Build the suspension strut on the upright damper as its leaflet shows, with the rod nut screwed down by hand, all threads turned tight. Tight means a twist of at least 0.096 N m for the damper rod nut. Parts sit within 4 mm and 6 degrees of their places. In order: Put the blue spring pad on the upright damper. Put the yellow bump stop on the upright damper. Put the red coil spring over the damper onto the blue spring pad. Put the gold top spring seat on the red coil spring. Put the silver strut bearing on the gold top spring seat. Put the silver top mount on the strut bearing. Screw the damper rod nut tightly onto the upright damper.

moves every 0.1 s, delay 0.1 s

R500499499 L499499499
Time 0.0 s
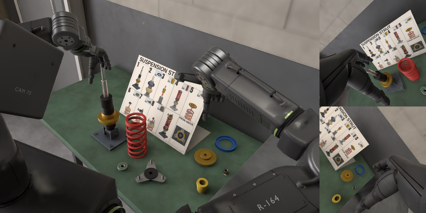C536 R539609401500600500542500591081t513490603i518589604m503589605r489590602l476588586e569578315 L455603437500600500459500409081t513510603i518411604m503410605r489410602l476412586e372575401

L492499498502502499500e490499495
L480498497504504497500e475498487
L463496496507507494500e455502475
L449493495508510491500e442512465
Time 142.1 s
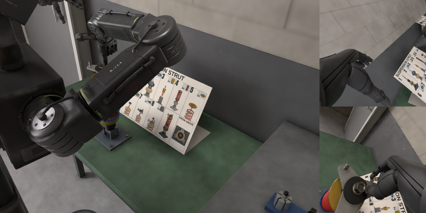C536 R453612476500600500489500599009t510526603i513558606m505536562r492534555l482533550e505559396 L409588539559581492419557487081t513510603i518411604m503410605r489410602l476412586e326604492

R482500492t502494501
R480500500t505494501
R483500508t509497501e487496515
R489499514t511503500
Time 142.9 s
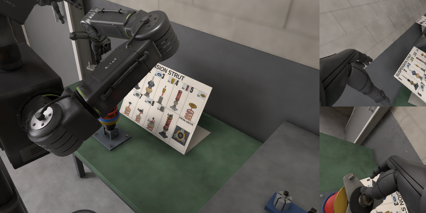C536 R448612481500600500488500599012t520522604i513558606m505536562r492534555l482533550e502559401 L409589540559581491419557487081t513510603i518411604m503410605r489410602l476412586e325604492

R516499487t495502500
R509500481t493498501
R498500480t493493501
R489500483t495490502
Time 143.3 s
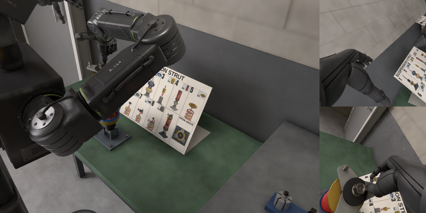C536 R453612477500600500489500599004t512531603i513558606m505536562r492534555l482533550e505559396 L409589539558581491419557487081t513510603i518411604m503410605r489410602l476412586e325604492

R482500490t499487502
R480500498t502488502
R482500507t507492502
R488499514t510499501e488499515
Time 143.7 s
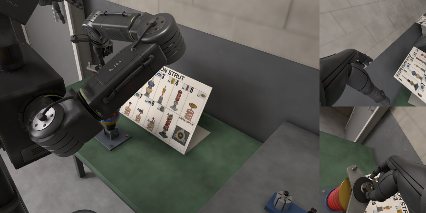C536 R448612475500600500488500599023t506512605i513558606m505536562r492534555l482533550e503558398 L409588539559581492419557488081t513510603i518411604m503410605r489410602l476412586e326604492

R499499517t509505500
R509499515t507511499
R518500507t502513499
R521500498t497513499
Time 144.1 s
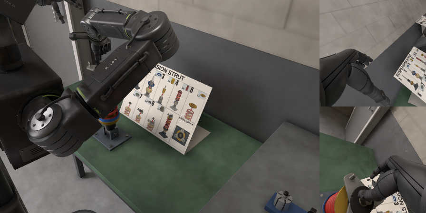C536 R448612480500600500489500599018t522516604i513558606m505536562r492534555l482533550e502559401 L409589539559581492419558487081t513510603i518411604m503410605r489410602l476412586e325604492

R518500488t495508499
R510500482t493501500
R499500480t491496501
R488500482t492492502
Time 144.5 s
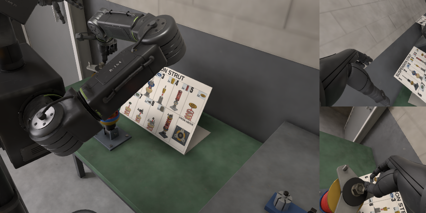C536 R453612477500600500489500599000t515534601i513558606m505536562r492534555l482533550e505559396 L410589539558581491419557487081t513510603i518411604m503410605r489410602l476412586e326604492

R482500489t494485504
R480501496t498480505e489494510
R483501504t503476506
R488501509t508473506
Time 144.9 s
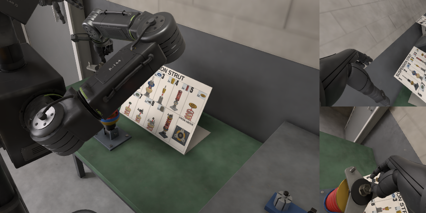C536 R448612477500600500488500599001t500534600i513558606m505536562r492534555l482533550e502557398 L410589540558581491419557487081t513510603i518411604m503410605r489410602l476412586e325604492

R497501511t512473505
R506502509t516475504
R513502503t519479503
R516502495t520483502
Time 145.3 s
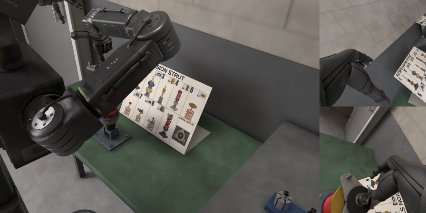C536 R449611481500600500488500599016t507519604i513558606m505536562r492534555l482533550e502559400 L409589539559581492419557487081t513510603i518411604m503410605r489410602l476412586e325604492

R513502486t516485501
R507502480t512485500
R497502477t507482501
R489502479t504476502
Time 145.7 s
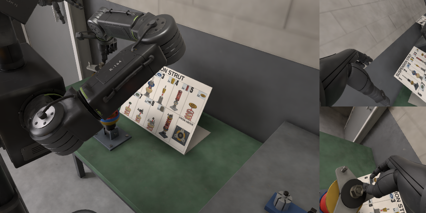C536 R453612478500600500489500599003t518531602i513558606m505536562r492534555l482533550e505559396 L409589540559581491419557487081t513510603i518411604m503410605r489410602l476412586e325604492

R482501485t503470503
R478501492t504464503e489494511
R480502500t507461503
R485502506t512459503
